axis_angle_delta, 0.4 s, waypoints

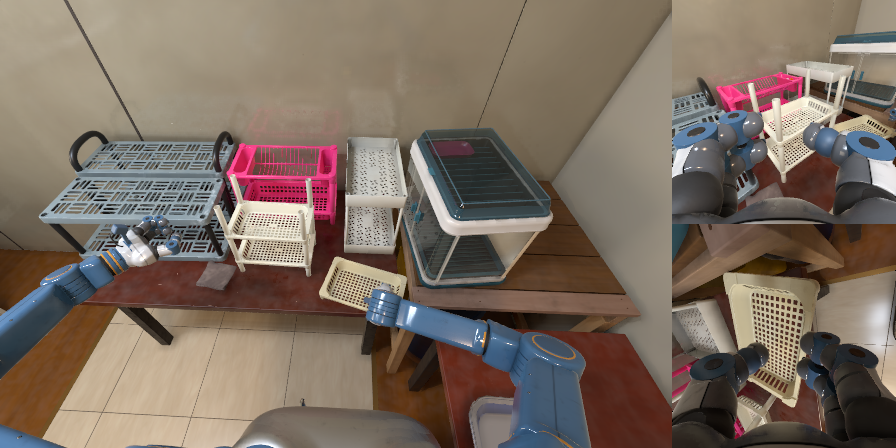R 482 -110 112, 50 -9 -86, -83 26 -50, 27, tips 0 -26 116, 15 24 118, -15 24 118. L 529 445 354, 79 -60 -9, -60 -80 0, 32, tips 0 28 108, 15 -27 109, -15 -27 109. Camera 59 4 917, 67 3 -74, 5 -100 0

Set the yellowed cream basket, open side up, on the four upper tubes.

right position: 0.2 -0.3 -7.2; rotation: 0.62 -0.32 0.72 0.1; thumb: 0.0 0.1 0.0; index: 0.0 -0.1 0.0; middle: 0.0 -0.1 0.0
left position: -0.1 0.6 0.1; rotation: 0.02 -0.23 0.97 0.6; gripper: 3.3; thumb: 0.0 0.1 0.0; index: 0.0 0.0 0.0; middle: 0.0 -0.1 0.0
